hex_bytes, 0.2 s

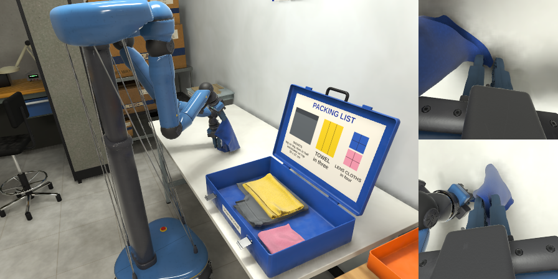R 37 604 1539, 37 87 34, 55 8 -83, 11. L -5 837 1644, 8 100 -3, -94 9 34, 15. Base. Camera 850, -3 43 90, 100 7 0

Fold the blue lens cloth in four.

800800800800800800EF68007F68008307F97EADE1800800800
